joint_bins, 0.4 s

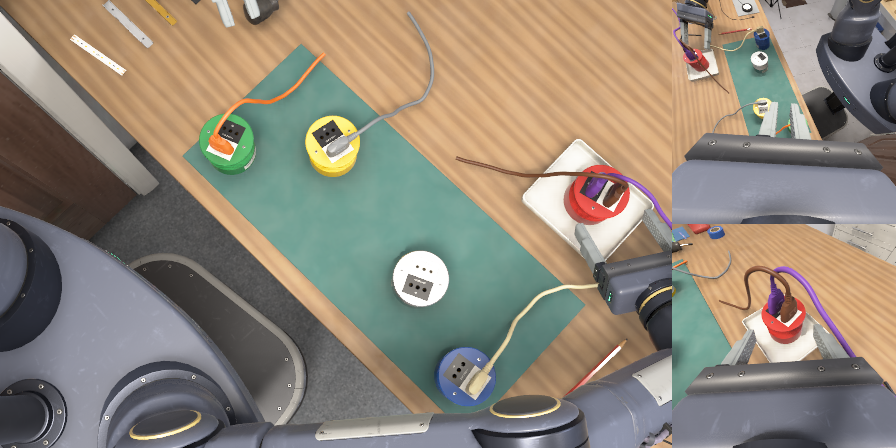R joints 40 59 -3 54 49 66 62, 616 -436 73, 54 63 -56, 76 -65 0, 83. L joints -5 36 7 71 20 91 72, 471 49 319, -37 -62 -69, -86 51 0, 17. Torso joints 512. Camera 239 -263 1034, 16 12 -98, 61 -79 0

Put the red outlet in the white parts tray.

136 101 124 131 122 152 138 193 128 128 128 128 128 128 128 39 128
